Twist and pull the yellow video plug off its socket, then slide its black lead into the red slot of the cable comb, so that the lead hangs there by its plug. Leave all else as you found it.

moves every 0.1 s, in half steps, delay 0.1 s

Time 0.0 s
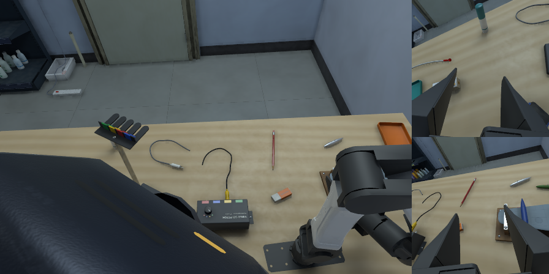C549 R577660343474543586596502528075 L390662352515555583582539459075

hold
E510502
E532507
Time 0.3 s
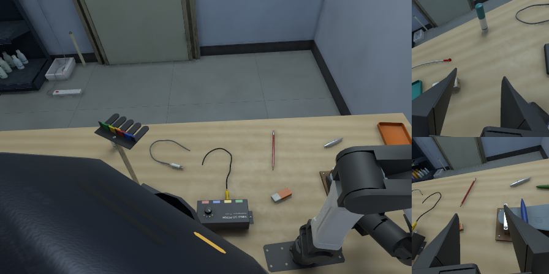C549 R577660343474543586596502528075 L390662352515555582582539459075

E556512
E565514
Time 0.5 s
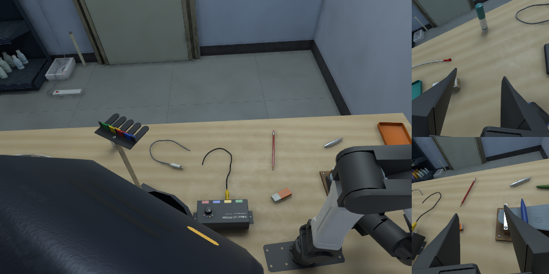C549 R577660343474543586596502528075 L390662352515555582582539459075

E552511
hold
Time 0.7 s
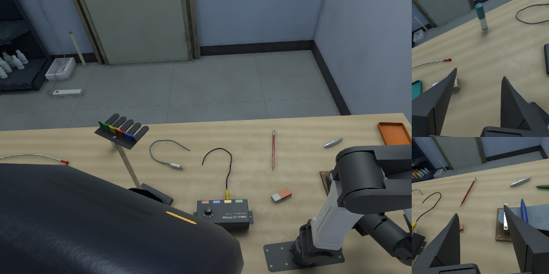C549 R577660343474543586596502528075 L390662352515555582582539459075

hold
hold
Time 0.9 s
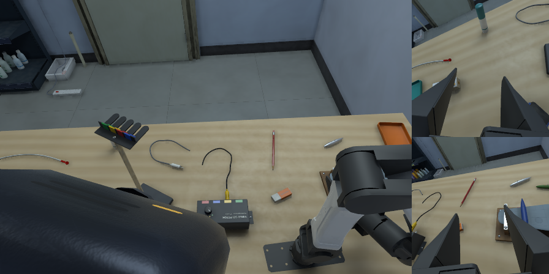C549 R577660343474543586596502528075 L390662352515555582582539459075

hold
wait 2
R491498505499494492460
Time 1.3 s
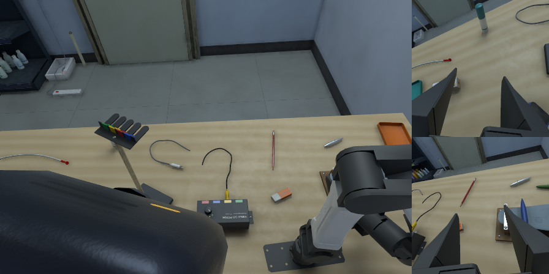C549 R577660343474543586596502528075 L390662352515555582582539459075

R480494511498484482460
R463490521497466465463
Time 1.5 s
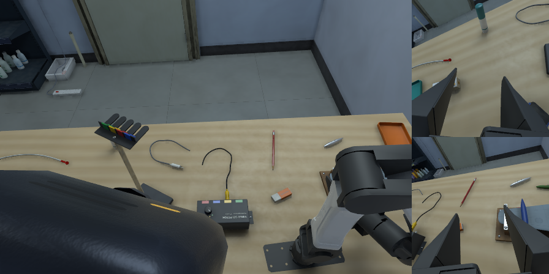C549 R577660343473543586596501529064 L390662352515555583582539459075

R448488526496450451500
R433490527499438441500
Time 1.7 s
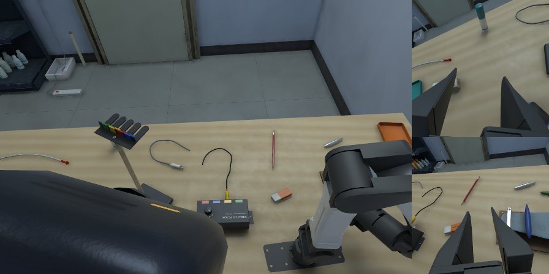C549 R573659345470546583592492538027 L390662352515555583582539459075

R424496526502432438500
R418502519507428441500
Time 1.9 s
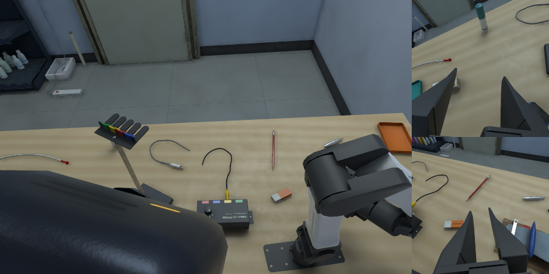C549 R567657348463553576579474556027 L390662352515555582582539459075

R420508512511426446500
R422518507515426451500
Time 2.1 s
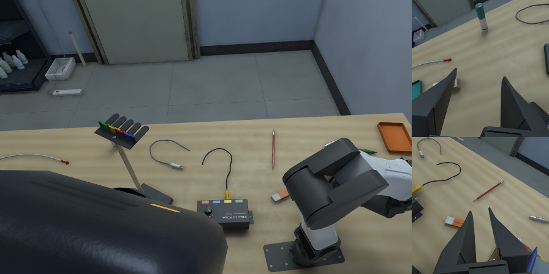C549 R558657350456559568556458572027 L390662352515555582582539459075

R425522502520426453500
R422526499525424456500
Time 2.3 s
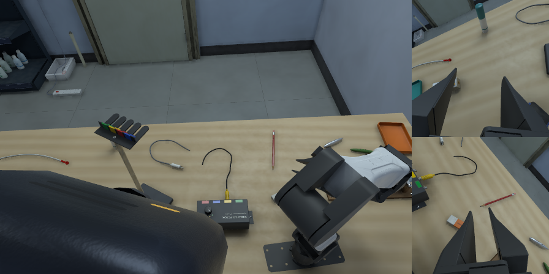C549 R550658351450563560529447580027 L390662352515555582582539459075

R420528494527424461500
R422532488528424465500
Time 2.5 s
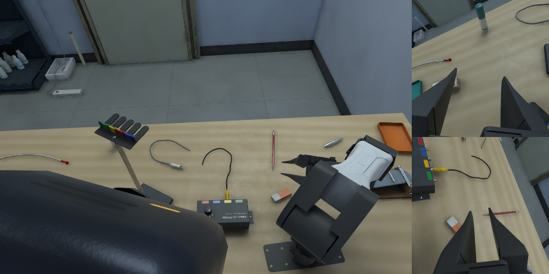C549 R542660351445565552500438578027 L390662352515555583582539459075

R426536487531424468500
R426538487535424471500
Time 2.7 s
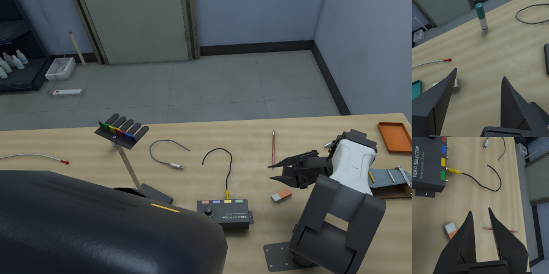C549 R534662351440567544473431568027 L390662352515555582582539459075

R424538488536426475500
R426536487535430478500
